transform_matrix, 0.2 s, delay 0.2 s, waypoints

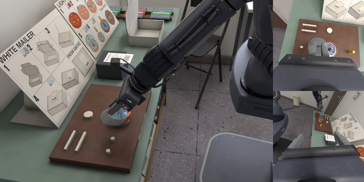R 446 -88 317, 0 90 -43, 89 20 40, 110. L 480 480 128, 63 14 -77, 22 -98 0, 17. Base. Camera 148 1024 670, 33 -72 -61, -92 -38 -5
right matrix: -0.448 0.894 -0.002 0.446 0.386 0.196 0.901 -0.088 0.806 0.403 -0.433 0.317; gripper: 0.110
left matrix: 0.748 0.215 0.627 0.480 0.167 -0.977 0.136 0.480 0.642 0.003 -0.767 0.128; gripper: 0.017
base: 0.000 0.000 0.000

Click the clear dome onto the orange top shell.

right matrix: -0.449 0.894 -0.002 0.447 0.386 0.195 0.902 -0.088 0.806 0.404 -0.432 0.317
left matrix: 0.765 0.057 0.641 0.487 0.045 -0.998 0.034 0.423 0.642 0.002 -0.766 0.143; gripper: 0.000
